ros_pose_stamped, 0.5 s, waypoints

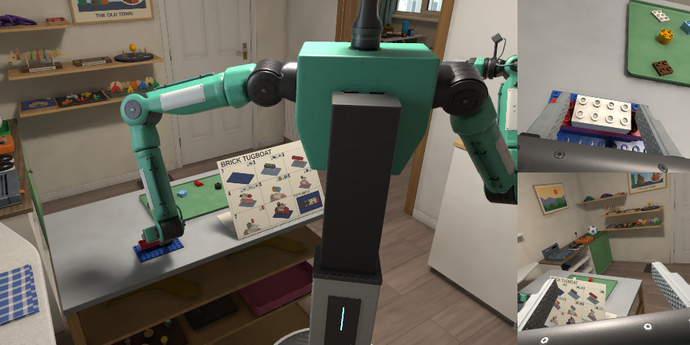R 429 -290 1396, 34 94 -7, 94 -34 -2, 110. L 63 650 867, 61 55 -58, 67 -75 -1, 77. Base. Camera -1009 79 1700, 87 16 -46, 18 -98 -1
right_pose: {position: {x: 0.4285, y: -0.2896, z: 1.3960}, orientation: {x: -0.604, y: -0.413, z: -0.554, w: 0.397}}
right_gripper: {position: 0.1100}
left_pose: {position: {x: 0.0634, y: 0.6503, z: 0.8673}, orientation: {x: -0.830, y: -0.315, z: -0.429, w: 0.167}}
left_gripper: {position: 0.0772}
base: {forward: 0.0000, left: 0.0000, turn_left: 0.000}

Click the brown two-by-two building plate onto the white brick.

right_pose: {position: {x: 0.4286, y: -0.2889, z: 1.3957}, orientation: {x: -0.604, y: -0.413, z: -0.554, w: 0.397}}
left_pose: {position: {x: 0.0785, y: 0.6518, z: 0.8966}, orientation: {x: -0.832, y: -0.329, z: -0.415, w: 0.166}}
base: {forward: 0.0000, left: -0.0001, turn_left: 0.000}
